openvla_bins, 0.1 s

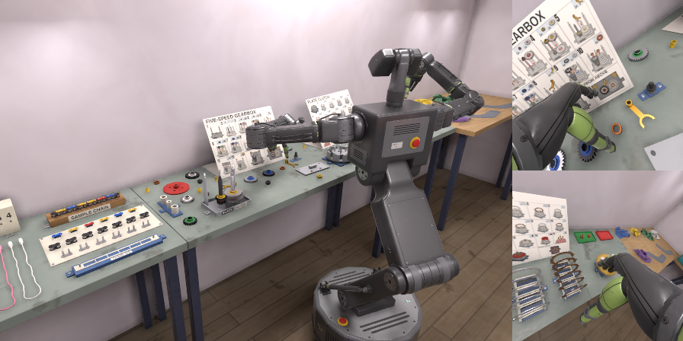R 795 -410 1941, -17 88 45, 19 -42 89, 96, tips 15 -12 123, 21 106 124, 4 106 125, -13 107 122, -28 104 102. L 117 -92 1826, 12 86 49, 59 34 -73, 96, tips 15 12 123, 23 -104 125, 6 -106 125, -10 -40 66, -22 -39 59. Base. Camera 769, -1 -91 -42

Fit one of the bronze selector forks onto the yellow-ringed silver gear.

128 128 128 128 128 128 255 128 128 128 128 128 128 128 128 128 128 128 128 128 128 128 128 128 128 128 128 128 255 128 128 128 128 128 128 128 128 128 128 128 128 128 128 128 128 128 128
